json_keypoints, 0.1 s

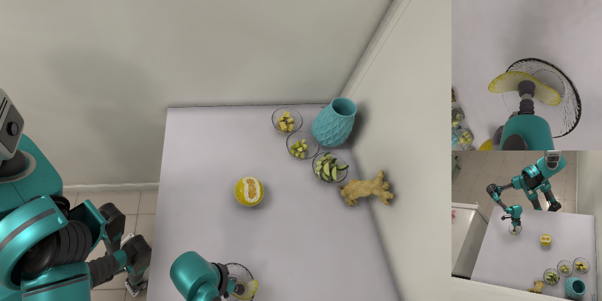R 271 -501 41, 29 -47 -83, -87 22 -44, 0. Camera 233 -491 737, 37 35 -86, 69 -73 0
{"arm": {"points": [235.4, -444.1, 140.2, 279.4, -503.3, 45.0, 262.0, -498.8, 36.3]}}

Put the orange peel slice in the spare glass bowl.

{"arm": {"points": [235.4, -444.1, 136.2, 279.4, -503.3, 41.0, 262.0, -498.8, 32.3]}}
